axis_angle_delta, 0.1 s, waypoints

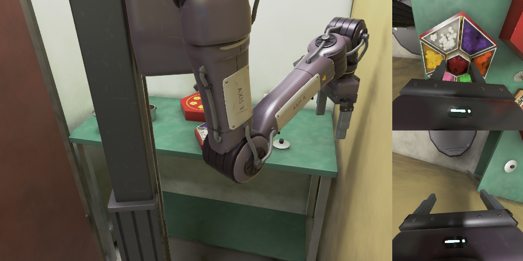R 375 24 248, 0 0 -100, 0 100 0, 110. L 156 382 63, 0 0 -100, 34 94 0, 55. Base. Camera 37 -652 642, 2 87 -50, 100 -5 -5

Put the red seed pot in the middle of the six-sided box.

right position: 0.0 -0.1 0.0; rotation: 0.69 -0.73 -0.04 0.1
left position: 0.0 0.0 -0.4; rotation: 0.07 -0.20 -0.98 0.5; gripper: 5.1
base: 0.0 0.0 0.0
